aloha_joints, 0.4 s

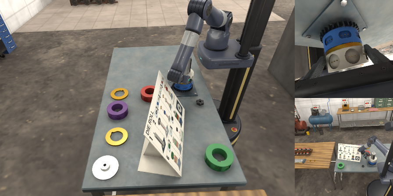R joints -50 70 72 -12 89 -8, 322 238 103, -32 -71 -62, 90 -43 3, 106. Torso joints 575. Base. Camera 542 1227 815, 0 -76 -65, -100 3 -4
[-0.869, 1.217, 1.251, -0.215, 1.552, -0.137, 0.96, 0.575, 0.000, 0.000, 0.000]

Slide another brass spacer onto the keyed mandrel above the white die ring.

[-0.889, 1.257, 1.092, -0.206, 1.677, -0.155, 1.00, 0.575, 0.000, 0.000, 0.000]
